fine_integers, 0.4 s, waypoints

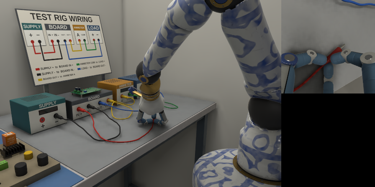R 445 39 6, 34 -44 -83, -44 -85 28, 9, tips 0 -12 133, 13 6 132, -9 6 133. Base. Camera -138 631 323, 72 -65 -25, -67 -74 0
44455,3877,598,26314,-5357,6192,851,0,-1154,13265,1260,637,13227,-926,613,13265,0,0,0

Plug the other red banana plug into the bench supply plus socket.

44452,3767,294,26268,-5320,6157,0,0,-647,13058,720,413,12976,-366,245,12965,-6,-6,-2
